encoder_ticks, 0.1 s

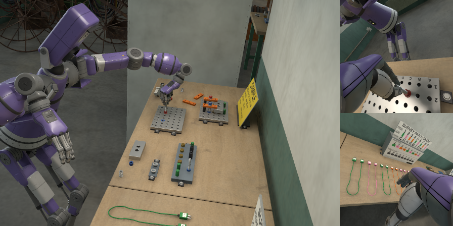R joints 139 93 -72 124 -98 101 -132, 375 -406 318, 0 0 -100, 92 -38 0, 96, tips 15 -12 123, 21 106 124, 4 106 125, -13 107 122. L joints 122 55 -119 39 130 -109 -150, 448 483 87, 2 0 -100, 66 75 1, 0, tips 16 -38 124, 17 -57 125, 7 -45 63, -10 -43 56. Torso joints 427. Base. Camera 939 -1139 954, -24 84 -48, 95 31 7
3630,3103,1233,3458,938,3202,549,96,15,-12,123,21,106,124,4,106,125,-13,107,122,3435,2672,694,2490,3527,807,343,0,16,-38,124,17,-57,125,7,-45,63,-10,-43,56,427,0,0,2048

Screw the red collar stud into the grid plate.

3630,3104,1233,3458,939,3203,549,96,15,-12,123,21,106,124,4,106,125,-13,107,122,3441,2636,689,2525,3404,765,148,0,16,-52,119,19,-42,120,7,-45,63,-10,-43,56,427,0,0,2048
